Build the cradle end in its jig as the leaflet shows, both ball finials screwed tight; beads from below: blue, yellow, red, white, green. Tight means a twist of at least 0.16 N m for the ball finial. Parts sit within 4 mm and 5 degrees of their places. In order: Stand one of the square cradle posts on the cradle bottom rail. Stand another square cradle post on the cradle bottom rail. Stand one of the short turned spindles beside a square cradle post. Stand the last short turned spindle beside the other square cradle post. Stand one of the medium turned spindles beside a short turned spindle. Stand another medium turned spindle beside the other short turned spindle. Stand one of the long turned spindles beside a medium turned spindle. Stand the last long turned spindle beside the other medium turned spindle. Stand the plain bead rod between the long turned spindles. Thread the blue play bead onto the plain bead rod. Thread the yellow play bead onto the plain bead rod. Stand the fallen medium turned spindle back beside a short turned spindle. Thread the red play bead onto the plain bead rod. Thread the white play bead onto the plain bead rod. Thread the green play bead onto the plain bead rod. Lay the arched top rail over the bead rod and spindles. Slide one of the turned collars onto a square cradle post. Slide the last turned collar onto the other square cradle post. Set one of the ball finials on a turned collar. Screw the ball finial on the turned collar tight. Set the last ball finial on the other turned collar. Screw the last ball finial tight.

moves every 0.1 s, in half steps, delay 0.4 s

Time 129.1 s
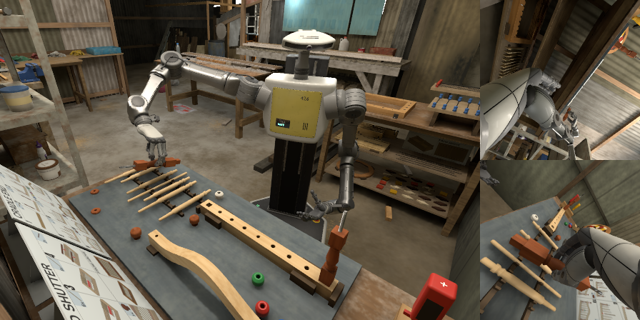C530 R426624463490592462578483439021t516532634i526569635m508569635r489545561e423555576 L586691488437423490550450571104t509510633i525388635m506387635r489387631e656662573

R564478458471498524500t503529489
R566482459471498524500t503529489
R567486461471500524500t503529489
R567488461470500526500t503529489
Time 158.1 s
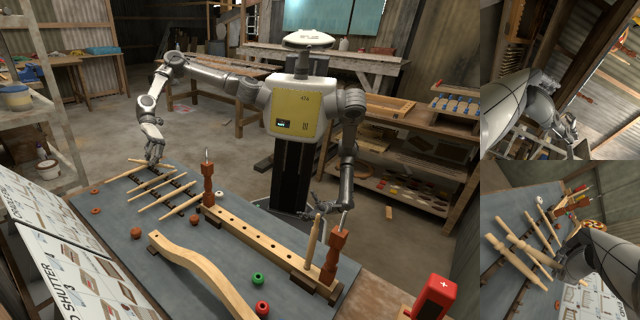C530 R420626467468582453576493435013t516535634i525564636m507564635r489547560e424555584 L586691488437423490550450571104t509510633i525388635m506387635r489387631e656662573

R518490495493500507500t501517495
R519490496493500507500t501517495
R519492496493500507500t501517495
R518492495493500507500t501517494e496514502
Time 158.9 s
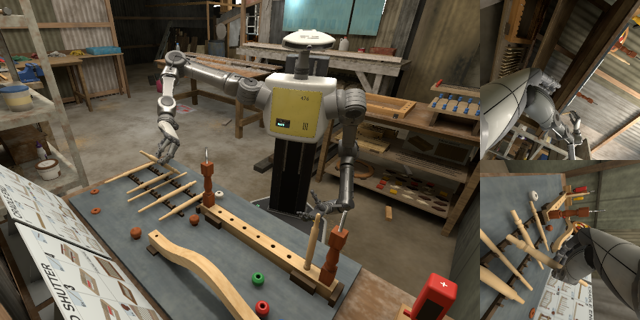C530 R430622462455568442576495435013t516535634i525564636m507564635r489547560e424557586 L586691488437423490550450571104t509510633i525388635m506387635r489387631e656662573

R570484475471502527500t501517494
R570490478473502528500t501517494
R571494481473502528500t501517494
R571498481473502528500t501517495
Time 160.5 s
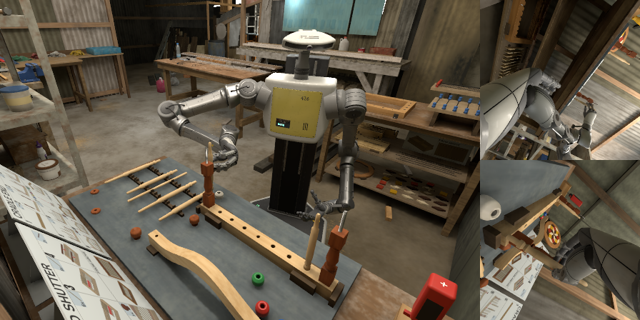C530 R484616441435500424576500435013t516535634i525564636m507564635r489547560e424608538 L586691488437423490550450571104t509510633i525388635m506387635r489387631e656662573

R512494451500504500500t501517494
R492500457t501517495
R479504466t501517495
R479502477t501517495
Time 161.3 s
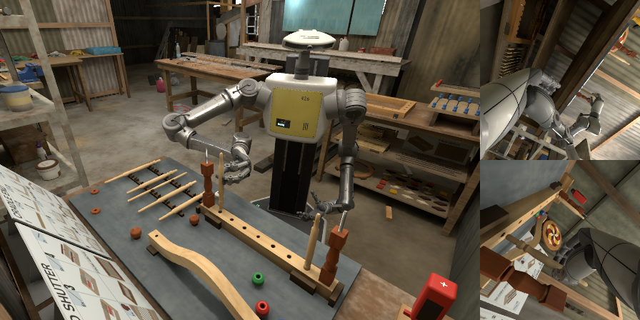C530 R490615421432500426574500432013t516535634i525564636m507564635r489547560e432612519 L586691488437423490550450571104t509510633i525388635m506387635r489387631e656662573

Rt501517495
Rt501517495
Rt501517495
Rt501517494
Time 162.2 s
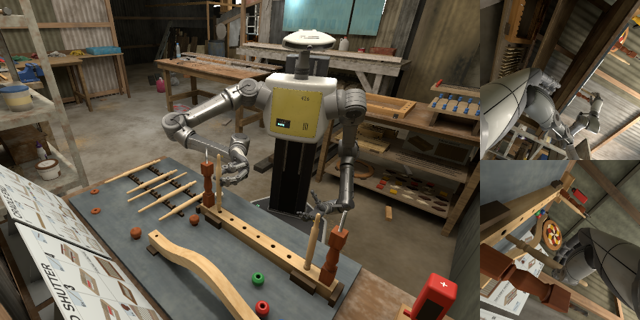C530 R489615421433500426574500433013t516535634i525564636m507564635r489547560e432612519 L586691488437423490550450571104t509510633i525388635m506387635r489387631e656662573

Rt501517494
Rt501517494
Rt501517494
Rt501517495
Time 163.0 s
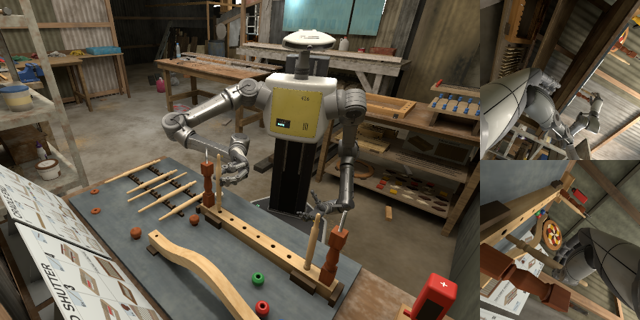C530 R489615421433500426574500433013t516535634i525564636m507564635r489547560e432612520 L586691488437423490550450571104t509510633i525388635m506387635r489387631e656662573

R502508501t501517494
R502508501t501517495e501500498
R502508501t501517495
R502510501t501517495
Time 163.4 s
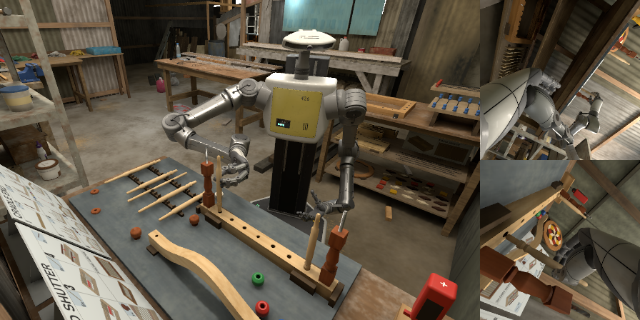C530 R490617420433501426574499433013t516535634i525564636m507564635r489547560e432612520 L586691488437423490550450571104t509510633i525388635m506387635r489387631e656662573

R501510503t501517494
R501508503t501517494
R502508501t501517494
R502510501t501517495
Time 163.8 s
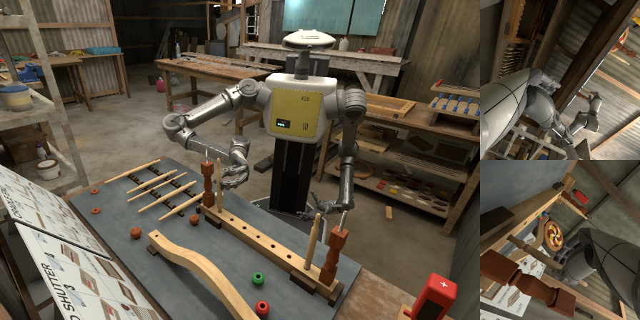C530 R490619420432501426574499432013t516535634i525563636m507564635r489547560e433613520 L586691488437423490550450571104t509510633i525388635m506387635r489387631e656662573

R502510501t501517495
R502508501t501517495
R502508501t501517494
R502506501t501515496i499492497m499494498
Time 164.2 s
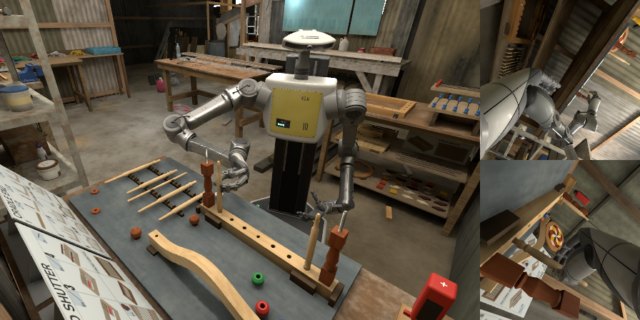C530 R490621420433501426574499433013t516535634i525564636m507564635r489547560e433615520 L586691488437423490550450571104t509510633i525388635m506387635r489387631e656662573

R501504503t500507498i500496499m500497499
Rt500499500i499500500m501500500
Ri500501500m500501500
Ri500501500
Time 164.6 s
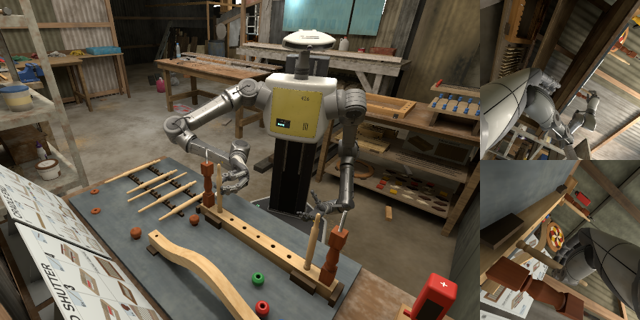C530 R490623420433501426574499433013t516535634i526563636m507564635r489547560e433616520 L586691488437423490550450571104t509510633i525388635m506387635r489387631e656662573

Rt500500499i500501500m500501500
R502498501t500499500i500502500m500502500
Rt499495500i500506500m500507500r500499502
Rt499495500i500507499r500498505
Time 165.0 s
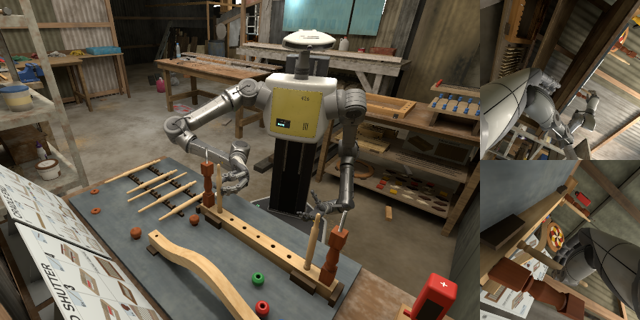C530 R490624420433501426574499433017t516533634i526565636m507565636r489547560e433616521 L586691488437423490550450571104t509510633i525388635m506387635r489387631e656662573

Rt499497500r500499506
Rt500501500i500502500r500499506
Rt500501500r500499505
Rr500498504
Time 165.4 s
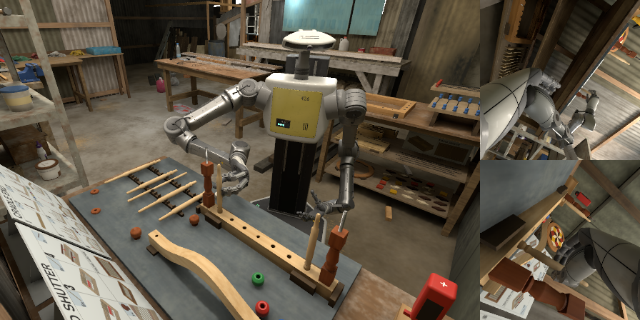C530 R490624420433501426574499433026t515529634i526570636m507571636r489546563e433616521 L586691488437423490550450571104t509510633i525388635m506387635r489387631e656662573

hold
hold
R506498509r500500501
R515496517
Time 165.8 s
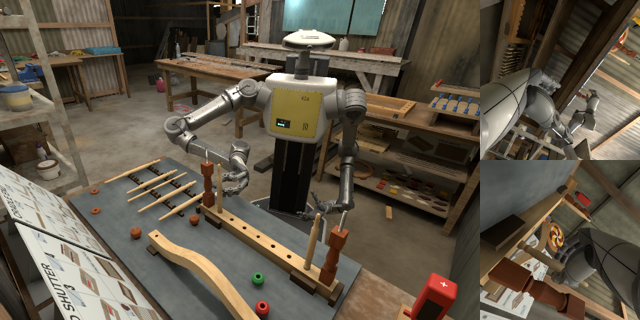C530 R490624420433501426574499433027t515529634i526572636m507572636r489544570e433616521 L586691488437423490550450571104t509510633i525388635m506387635r489387631e656662573

R526494526e505504492
R536488529503498499500
R540468511506496494500
R539444487509492489500
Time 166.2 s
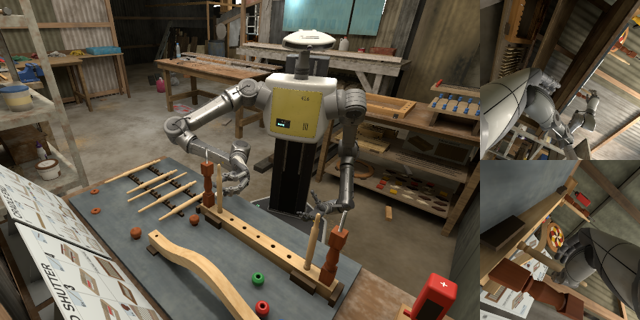C530 R491624422433501426574499433027t515529634i526572636m507572636r489543571e434617521 L586691488437423490550450571104t509510633i525388635m506387635r489387631e656662573

R536424466513488487500
R532412452514486485500e505422451
R532406445514486485500e505412451
R531406444515486483500e504412460
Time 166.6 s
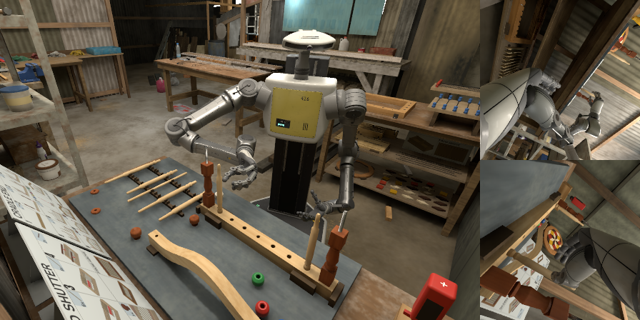C530 R499617424435507424576499435027t515529634i526572636m507572636r489543571e436615515 L586691488437423490550450571104t509510633i525388635m506387635r489387631e656662573

R522414450516484482500
R509424459518486483500
R489442472520490479500
R471462486522492476500
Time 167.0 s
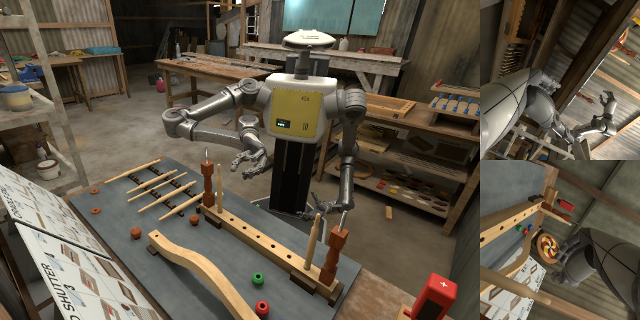C530 R506599411445523420582497443027t515529634i526572636m507573636r489543571e437597504 L586691488437423490550450571104t509510633i525388635m506387635r489387631e656662573

R448484500523494474500
R432496511526496474500
R423506518526496474500
R422508519526496474500
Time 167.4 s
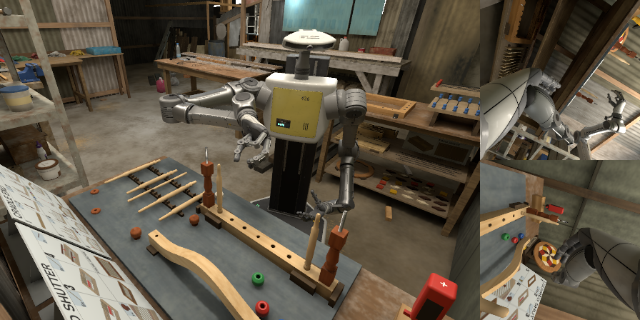C530 R505587405456543421586492449027t515529634i526572636m507573636r489543571e435582505 L586691488437423490550450571104t509510633i525388635m506387635r489387631e656662573

R422510519527498472500
R422510519529498473500
R420512518529498473500
R420510518529498473500
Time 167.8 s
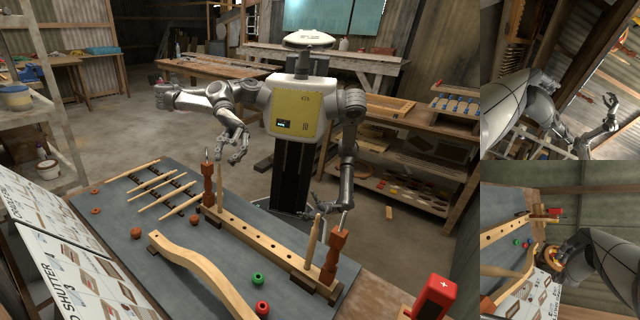C530 R490589408470565430585485449027t515529634i526572636m507573636r489543571e427574520 L586691488437423490550450571104t509510633i525388635m506387635r489387631e656662573

R420512518529498473500
R423512518529498473500
R425514519529498473500
R425514519529498473500
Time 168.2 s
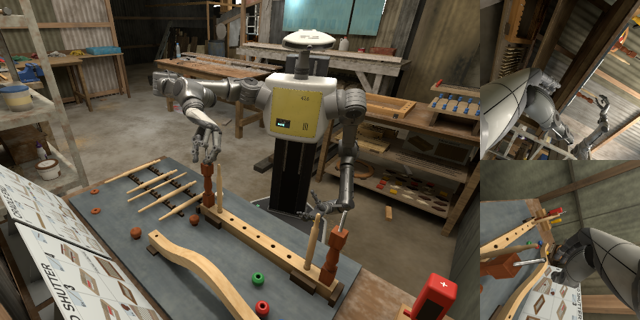C530 R472593412486582445582479447027t515529634i526572636m507573636r489543571e423566532 L586691488437423490550450571104t509510633i525388635m506387635r489387631e656662573

R429516519528498475500e502514485
R436522519527498476500e504512482
R454534521522498481500
R472548525517500485500
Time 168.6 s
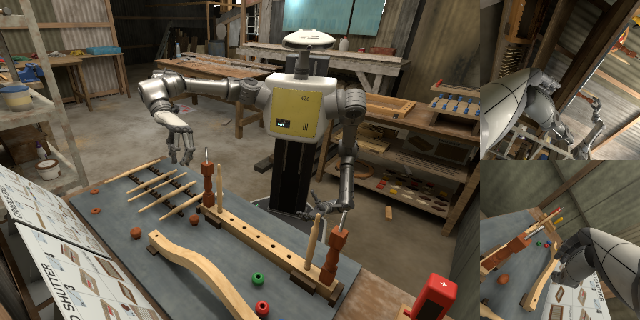C530 R455596417505593463578473443027t515529634i526572636m507573636r489543571e423568533 L586691488437423490550450571104t509510633i525388635m506387635r489387631e656662573

R496566528513500491500
R514582530508502495500
R529590532e489530533
R535594534500502500500e489524536 Le502502497
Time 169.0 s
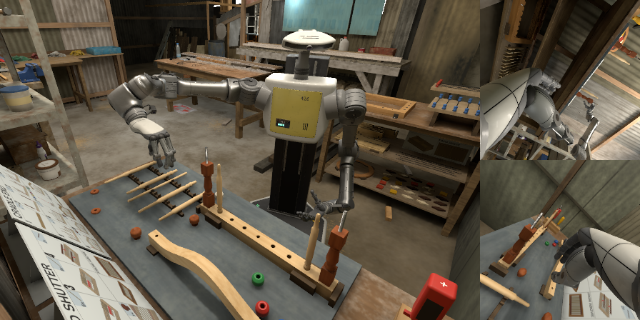C530 R445604422521595478574470440027t515529634i526572636m507573636r489543571e423572532 L586691488437423490550450571104t509510633i525388635m506387635r489387631e656662573

R536590532500504500500
R533582530
R522554521
R515534514
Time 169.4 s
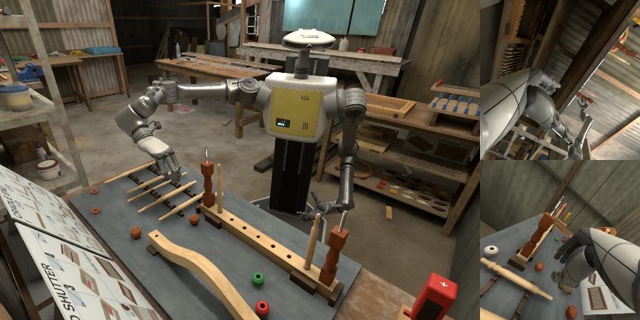C530 R450624429522595481573470438027t515529634i526572636m507573636r489543571e420578538 L586691488437423490550450571104t509510633i525388635m506387635r489387631e656662573

R510514506
hold
hold
R502498501
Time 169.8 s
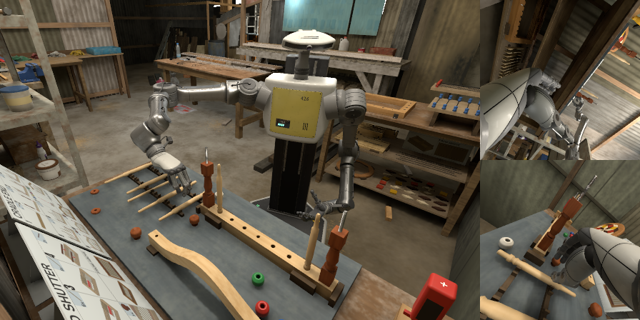C530 R455638434522595481572470437027t515529634i526572636m507573636r489543571e419583542 L586691488437423490550450571104t509510633i525388635m506387635r489387631e657662573

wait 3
R502506501
R503516499499502502500
R503528499
R502536501e501512494
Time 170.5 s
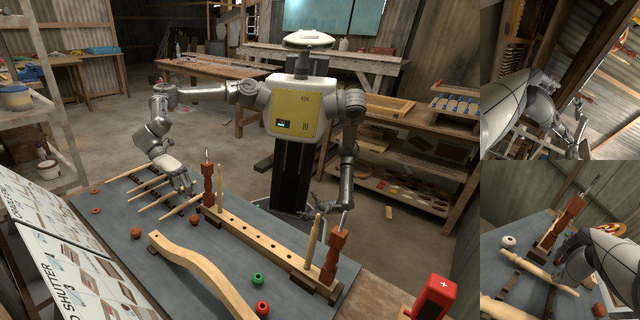C530 R455638434523595481572470437027t515529634i526572636m507573636r489543571e419583543 L586691488437423490550450571104t509510633i525388635m506387635r489387631e657662573

R500536500
R503530499
R502524501
R502516501
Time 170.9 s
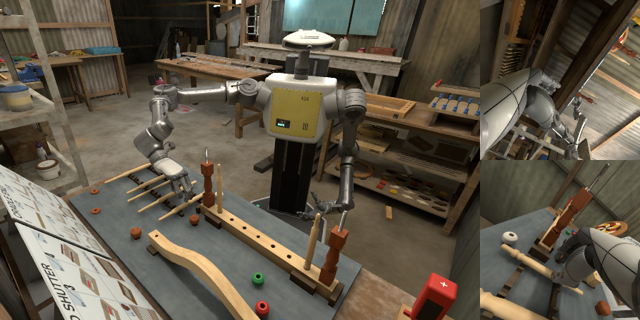C530 R455645434522596480571470437027t515529634i526572636m507573636r489543571e420585542 L586691488437423490550450571104t509510633i525388635m506387635r489387631e657662573

hold
hold
Rt500501501i500497500m500497500
R502498501t501504501i500494500m500494500
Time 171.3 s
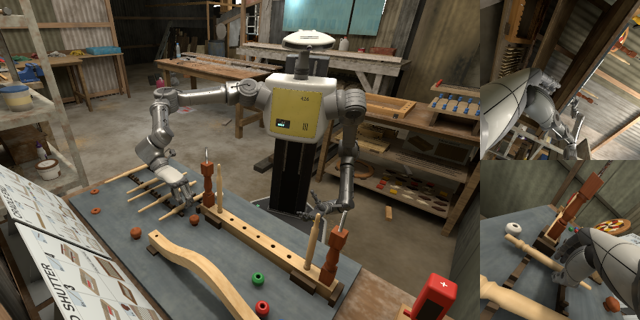C530 R455650434522596480571470437027t515529634i526572636m507573636r489543571e420589541 L586691488437423490550450571104t509510633i525388635m506387635r489387631e657662573

Rt501505500i500494500
Rt501506500i500493500m500494500
Rt501506500i500494500m500494500
Rt500500499i500498500m500494500
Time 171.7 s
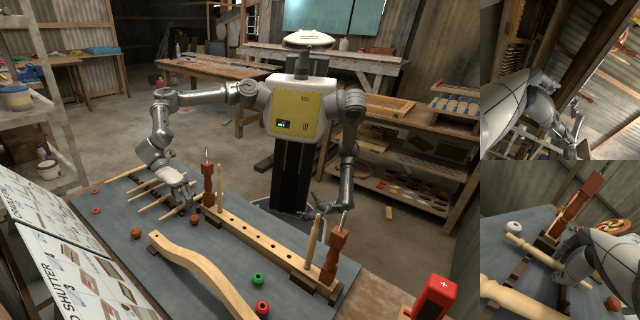C530 R455651434522596480571471437023t515530635i526569636m507570636r489543571e420589541 L586691488437423490550450571104t509510633i525388635m506387635r489387631e657662573

Rt501507498i499496498m499497498r500500499
Rt501514495i499493497m499495496r500500497
Rt502520494i498491497m499493496
R502490501t502518494m500492496r500500497
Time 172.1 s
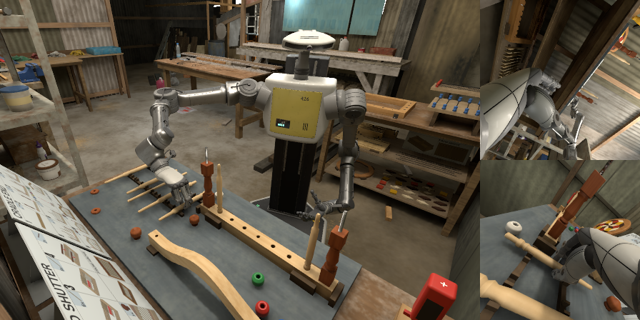C530 R455651433522596480571470437015t516533635i526565637m507564637r489543571e420589541 L586691488437423490550450571104t509510633i525388635m506387635r489387631e657662573

R502480501t501517495r500500497
R502464501t501517495i499490497r500500497
R504448498t501517495r500500497
R505430492t501517495r500501497
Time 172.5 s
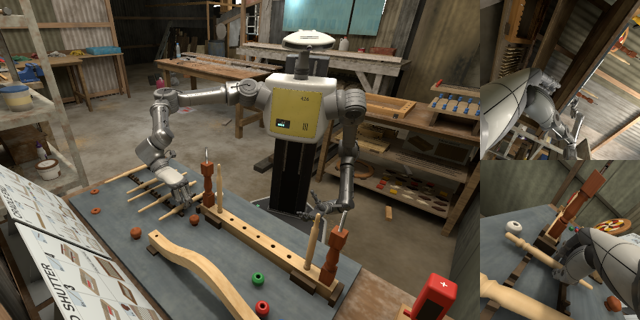C530 R455650433522596480571471437013t516535634i525564636m507565635r489543568e420588541 L586691488437423490550450571104t509510633i525388635m506387635r489387631e657662573

R505418484t501517495r500501497e503464488
R505404477t501517495r500501497e504458479
R505396473t501517495r500501498e506458471
R505392473502498501500t501517495r500501498
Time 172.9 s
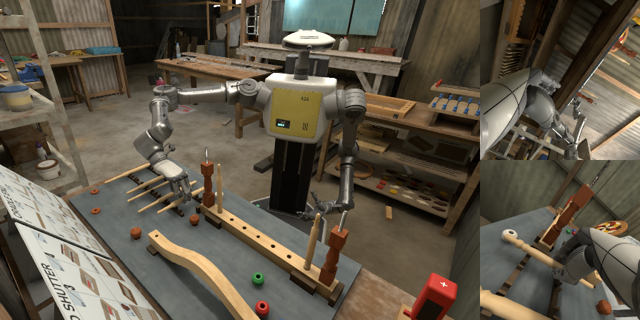C530 R455640433522596480571471436013t516535634i526564636m507564635r489544564e420584542 L586691488437423490550450571104t509510633i525388635m506387635r489387631e657662573

R505390473t501517494r500501499
R505392473t501517494r500501499
R506394471t501517495e515462465
R506392471t501517495e518456460
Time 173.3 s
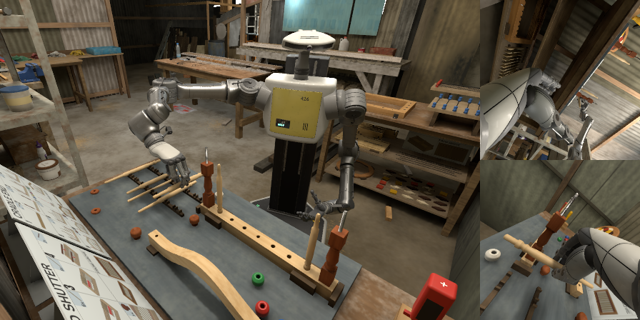C530 R456618427522596481572471437013t516535634i526564636m507564635r489545561e421575537 L586691488437423490550450571104t509510633i525388635m506387635r489387631e657662573

R506392471t501517495e521458459
R508396472497500501500t501517495e523460460
R511402474496500502500t501517495
R524416477493502507500t501517495
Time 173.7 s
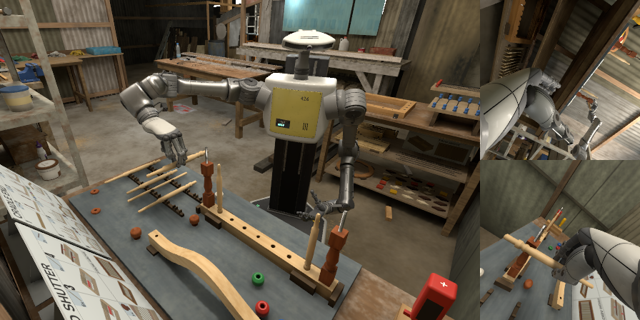C530 R456595420522596481572471437013t516535634i526564636m507564635r489546560e424566529 L586691488437423490550450571104t509510633i525388635m506387635r489387631e657662573

R536430480488502511500t501517494
R551446487482502517500t501517494i498491496
R565462491479504522500t501517494
R574474495475506525500t501517495e502472515
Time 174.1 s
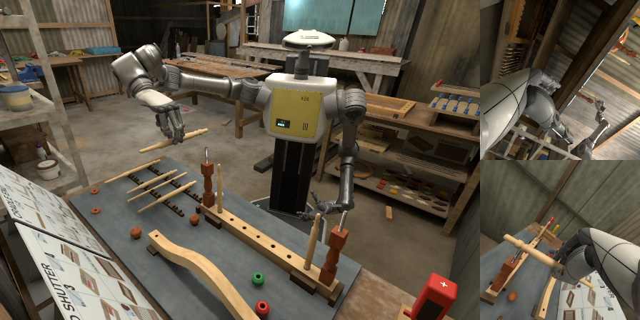C530 R459574414519596478573471438013t516535634i526564636m507564635r489546560e429558521 L586691488437423490550450571104t509510633i525388635m506387635r489387631e657662573

R580482496472506525500t501517495
R584486501472506525500t501517495
R586488502474506526500t502517494i498491497m499493497
R589488504474504526500t502517494
